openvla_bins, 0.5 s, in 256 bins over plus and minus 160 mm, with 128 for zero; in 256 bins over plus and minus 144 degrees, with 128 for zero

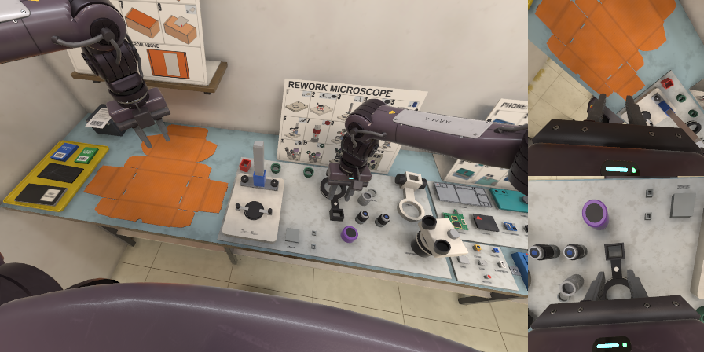R 240 65 696, -1 70 71, -100 -7 5, 40. L -276 -95 563, 0 57 82, 85 -43 30, 36. Base. Camera 672, 0 -57 -82

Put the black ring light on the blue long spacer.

128 142 148 128 128 128 92 128 128 128 128 128 128 83 128 128 128
